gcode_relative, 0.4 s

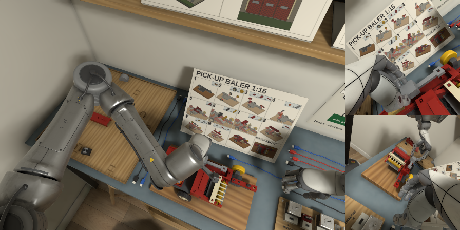R 633 -250 148, 0 1 -100, -23 97 1, 40, tips 14 23 134, 25 79 135, 6 79 135, -11 79 131. L 550 67 135, 1 0 -100, -98 -20 -1, 23, tips 15 -31 134, 25 -70 135, 7 -69 135, -11 -46 60. Base. Camera 274 -42 852, 42 35 -84, 61 -79 -2

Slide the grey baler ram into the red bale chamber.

T1 G91 G1 X0.0 Y0.0 Z0.0 A0.0 B0.0 C0.0 S39.7
T2 G91 G1 X-2.6 Y-0.7 Z-3.0 A0.1 B0.6 C0.0 S7.9
T2 M100 (thumb) 0.0 -0.8 -1.0
T2 M100 (middle) 0.4 0.2 0.9
